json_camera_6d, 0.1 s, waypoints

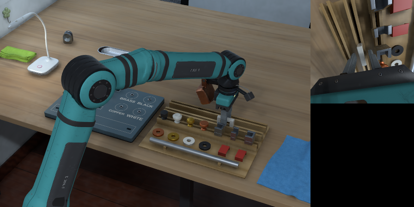R 253 55 1855, 2 81 58, -44 53 -73, 36. Camera 1935, -2 -81 -58
{"arm": {"position": [0.253, 0.055, 1.855], "rotation": [0.900, 0.238, -0.365, -0.436, 0.529, -0.728], "gripper": 0.036}}

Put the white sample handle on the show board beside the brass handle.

{"arm": {"position": [0.253, 0.055, 1.855], "rotation": [0.900, 0.240, -0.363, -0.435, 0.524, -0.732], "gripper": 0.000}}
